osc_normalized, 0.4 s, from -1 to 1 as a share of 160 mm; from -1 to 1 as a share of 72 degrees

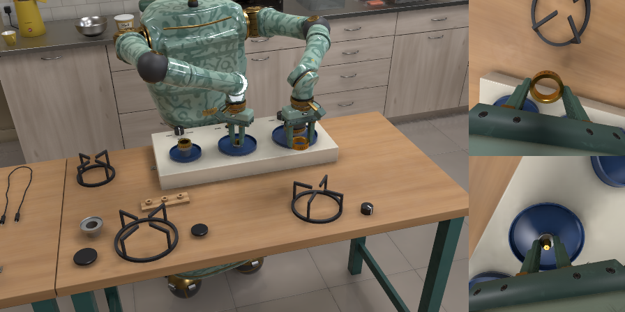R 363 11 86, 0 0 -100, -78 -63 0, 24. L 576 131 159, 0 -1 -100, -11 -99 1, 58. Base. Camera 1706 -596 947, -77 34 -53, 43 90 -4

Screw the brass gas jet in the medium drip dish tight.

[-0.001, -0.002, -0.002, -0.001, 0.002, 0.641, 0.57, 0.000, 0.000, 0.000, 0.000, 0.000, 0.000, 0.16, 0.000, 0.000, 0.000]
